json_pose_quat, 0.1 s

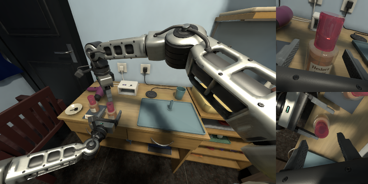R 517 13 926, 0 0 -100, 96 27 0, 61. L 518 12 804, 89 -45 -7, -45 -89 1, 90. Base. Head -17 36. Camera 124 -26 1214, 77 -24 -59, -29 -96 0
{"right": {"position": [0.517, 0.013, 0.926], "rotation": [0.002, 0.604, 0.797, 0.001], "gripper": 0.061}, "left": {"position": [0.518, 0.012, 0.804], "rotation": [0.160, 0.712, -0.169, 0.662], "gripper": 0.090}, "base": [0.000, 0.000, 0.000], "head": [-0.299, 0.632]}

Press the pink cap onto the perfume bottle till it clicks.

{"right": {"position": [0.517, 0.013, 0.950], "rotation": [0.002, 0.604, 0.797, 0.000]}, "left": {"position": [0.489, 0.027, 0.813]}}
